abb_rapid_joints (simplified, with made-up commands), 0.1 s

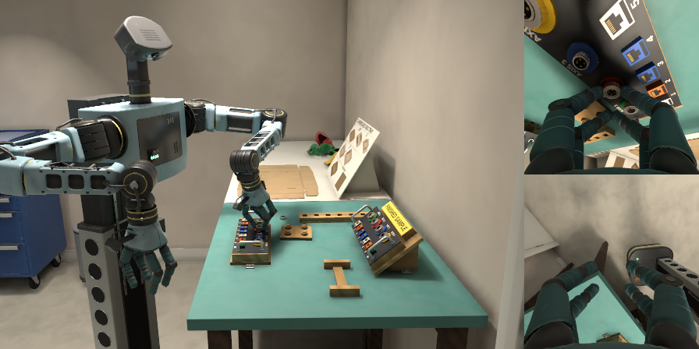R joints 102 93 -107 122 87 -86 -145, 364 -390 111, 0 0 -100, -99 11 0, 38, tips 18 -27 131, 19 27 131, -19 26 131, -19 -26 131. L joints 84 32 -102 118 -107 97 -106, 376 130 57, 8 31 -95, -97 23 -1, 19, tips 19 18 130, 19 -18 131, -19 -6 127, -19 6 127. Torso joints 721. Base. Camera 951 -1045 561, -42 87 -26, 90 43 -3
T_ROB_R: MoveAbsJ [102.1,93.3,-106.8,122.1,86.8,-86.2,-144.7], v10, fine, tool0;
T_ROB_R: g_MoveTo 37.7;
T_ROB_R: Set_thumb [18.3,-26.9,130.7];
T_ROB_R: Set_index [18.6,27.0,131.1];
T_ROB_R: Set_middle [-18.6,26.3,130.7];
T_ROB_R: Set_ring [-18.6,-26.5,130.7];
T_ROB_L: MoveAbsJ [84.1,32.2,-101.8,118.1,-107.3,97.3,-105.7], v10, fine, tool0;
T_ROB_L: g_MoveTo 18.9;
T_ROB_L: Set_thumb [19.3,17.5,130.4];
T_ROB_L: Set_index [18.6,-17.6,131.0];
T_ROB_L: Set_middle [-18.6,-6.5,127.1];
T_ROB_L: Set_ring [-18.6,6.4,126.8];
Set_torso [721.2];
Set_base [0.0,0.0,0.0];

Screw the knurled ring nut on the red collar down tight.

T_ROB_R: MoveAbsJ [102.1,93.2,-106.8,122.1,86.8,-86.2,-144.7], v10, fine, tool0;
T_ROB_R: g_MoveTo 37.8;
T_ROB_R: Set_index [18.6,27.6,131.1];
T_ROB_R: Set_middle [-18.6,26.6,130.8];
T_ROB_R: Set_ring [-18.6,-26.3,130.8];
T_ROB_L: MoveAbsJ [88.0,36.0,-106.9,125.8,-116.4,89.2,-136.7], v400, fine, tool0;
T_ROB_L: g_MoveTo 3.8;
T_ROB_L: Set_thumb [19.0,7.4,127.1];
T_ROB_L: Set_index [18.6,-2.1,125.4];
T_ROB_L: Set_middle [-18.6,-3.6,125.4];
T_ROB_L: Set_ring [-18.6,3.4,125.5];
